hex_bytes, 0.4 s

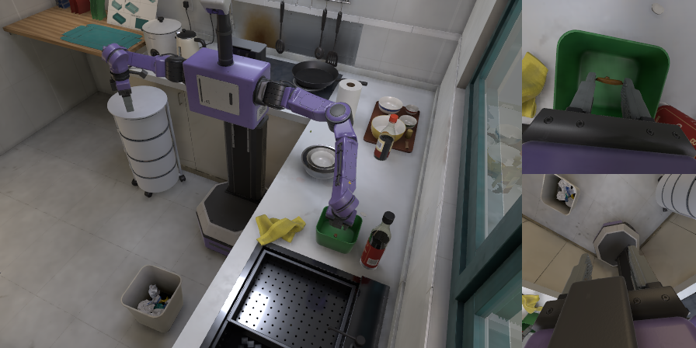R -533 823 1234, 0 100 0, -35 0 94, 60. L 305 1032 789, 14 94 31, 91 0 -41, 41. Base. Camera 1899, 1 70 71, 100 -2 0

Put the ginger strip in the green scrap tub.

8008008008008008005DB7957F79578017F7803673800800800
